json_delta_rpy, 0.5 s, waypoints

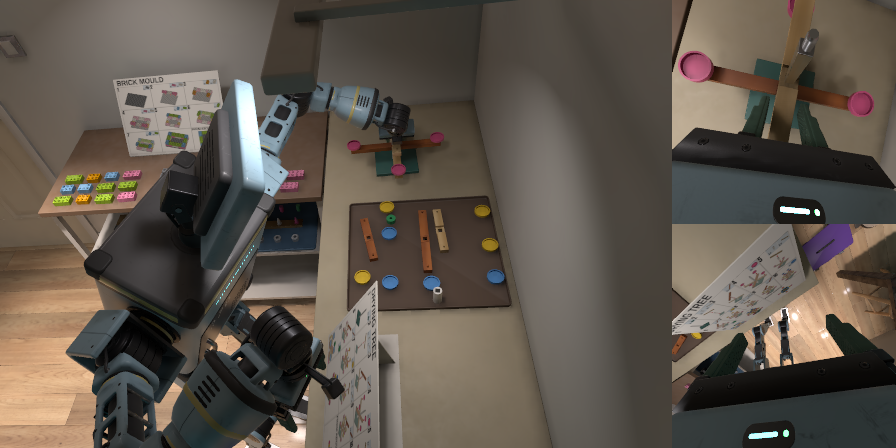R 431 -199 403, 0 0 -100, 0 -100 0, 110. L 249 791 146, -23 50 -83, 92 40 -1, 40. Base. Camera 727 -471 1274, -35 56 -75, 91 39 -12

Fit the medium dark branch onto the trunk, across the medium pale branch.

{"right": {"position": {"x": -0.1, "y": -0.2, "z": 0.1}}, "left": {"position": {"x": 15.0, "y": -27.4, "z": 25.9}, "rotation": {"roll": -0.3, "pitch": 0.1, "yaw": -0.3}}}
